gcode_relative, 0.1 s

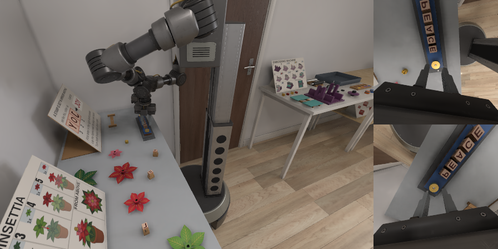R 380 -158 875, 8 3 -100, 42 91 6, 31. L 320 24 891, 5 -5 -100, -99 11 -5, 31. Base. Camera 193 921 1441, -10 -84 -54, -99 12 1

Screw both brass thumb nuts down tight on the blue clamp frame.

T1 G91 G1 X4.4 Y-1.3 Z18.6 A1.1 B-3.1 C0.0 S31.4
T2 G91 G1 X-3.7 Y-0.6 Z17.3 A-2.2 B-2.2 C0.0 S30.7
